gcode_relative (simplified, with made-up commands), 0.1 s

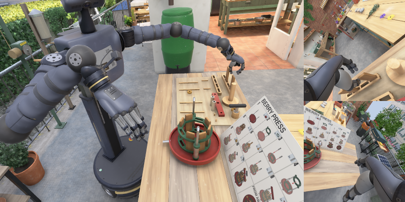R 538 -289 387, 0 0 -100, 100 0 0, 96, tips 15 -12 123, 21 106 124, 4 106 125, -13 107 122, -28 104 102. L 643 573 174, -9 15 -98, -87 -50 0, 24, tips 15 -28 125, 24 -66 126, 6 -66 125, -10 -40 66, -21 -39 59. Base. Camera 842 -534 745, -51 62 -59, 81 58 -10

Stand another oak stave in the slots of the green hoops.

T2 G91 G1 X0.1 Y0.5 Z-0.2
